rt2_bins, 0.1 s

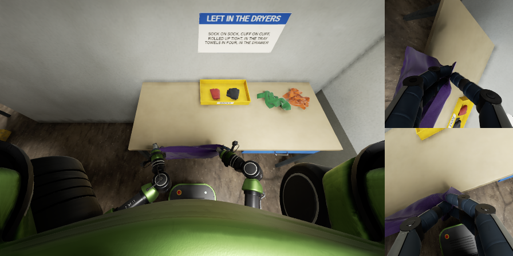R 344 -171 1058, 60 3 -80, -22 -95 -20, 0, tips 0 -5 146, 12 5 147, -12 5 147. L 342 196 1056, 61 22 -76, 71 27 65, 0, tips 0 10 147, 12 -4 147, -12 -7 148. Base. Head 0 63. Camera 93 1 1814, 45 0 -89, 0 -100 0

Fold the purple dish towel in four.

0 133 128 123 128 128 128 255 128 128 128 128 128 128 128 128 128 134 128 123 128 128 128 255 128 128 128 128 128 128 128 128 128 128 128 128 128 128
